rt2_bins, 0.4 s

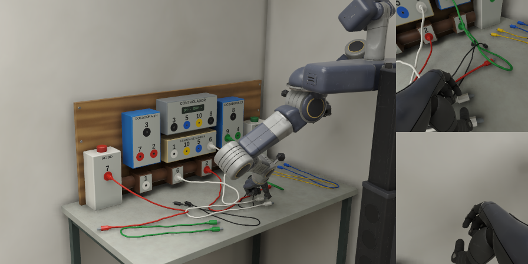R 496 -146 298, 33 -44 -84, 14 -85 50, 13, tips 17 27 106, 17 67 107, 6 43 74, -10 40 66, -21 39 59. L 378 180 29, 9 -43 -90, -98 -20 0, 14, tips 17 -27 107, 17 -67 108, 6 -44 74, -10 -41 66, -21 -39 60. Base. Camera -1180 1073 769, 90 -35 -26, -36 -93 1

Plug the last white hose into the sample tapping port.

0 128 128 128 128 128 128 220 128 128 128 128 128 128 128 128 128 128 128 128 128 128 128 109 124 109 112 126 95 229 128 124 128 128 132 128 128 128 128 128 128 128 128 128 128 128 128 128
